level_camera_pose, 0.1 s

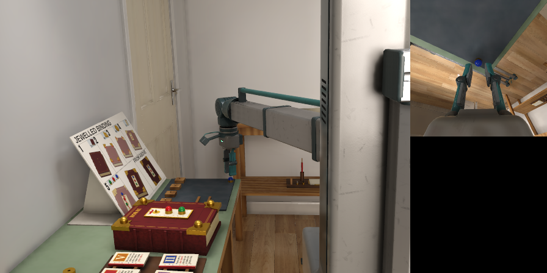R 65 460 1467, 0 100 0, -37 0 93, 27. Camera 510, -1 22 98, 100 5 0
R516615617500600500463500593027

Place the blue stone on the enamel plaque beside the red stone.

R516619617
